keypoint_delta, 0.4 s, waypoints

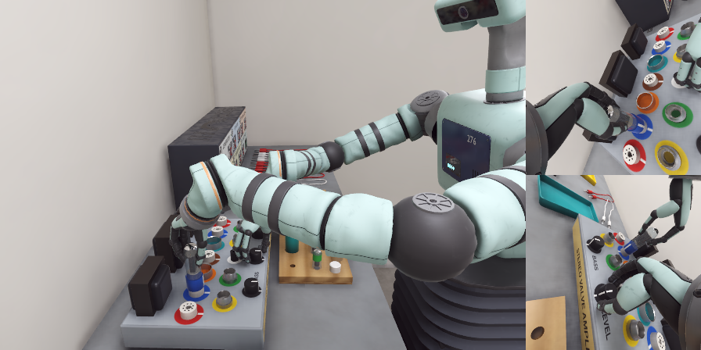R -30 419 634, 0 100 0, -76 0 -65, 38, tips 12 14 105, 18 64 106, 3 64 106. L -145 356 531, -1 100 1, 78 1 -62, 21, tips 12 -20 104, 16 -55 105, 4 -54 105. Base. Camera 494, -1 35 94, 100 3 0

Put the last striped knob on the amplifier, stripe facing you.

R500489500504500503498500497t500500500i500500500m500500500 L500502499487499510511500491t503473490i500519493m501508497
